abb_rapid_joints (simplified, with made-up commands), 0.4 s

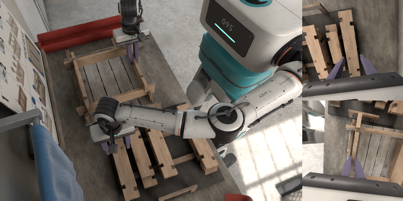R joints 111 57 -112 123 -83 80 -18, 374 -232 941, 0 0 -100, 99 -15 0, 11. L joints 87 7 -92 49 89 -86 -59, 595 69 892, 0 0 -100, 98 -19 0, 62. Torso joints 365. Base. Camera 658 411 1709, -27 -47 -84, -87 49 1
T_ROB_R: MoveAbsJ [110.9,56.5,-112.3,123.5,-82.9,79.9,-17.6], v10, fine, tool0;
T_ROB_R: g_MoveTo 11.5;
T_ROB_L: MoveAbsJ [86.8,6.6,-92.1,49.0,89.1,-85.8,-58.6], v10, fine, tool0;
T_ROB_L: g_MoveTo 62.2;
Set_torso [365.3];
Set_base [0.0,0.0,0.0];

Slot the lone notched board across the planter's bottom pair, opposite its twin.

T_ROB_R: MoveAbsJ [108.2,56.2,-113.5,123.7,-86.3,77.7,-17.0], v60, fine, tool0;
T_ROB_R: g_MoveTo 0.5;
T_ROB_L: MoveAbsJ [85.2,5.9,-92.3,47.6,88.4,-84.9,-58.7], v50, fine, tool0;
Set_base [-0.2,0.0,0.0];
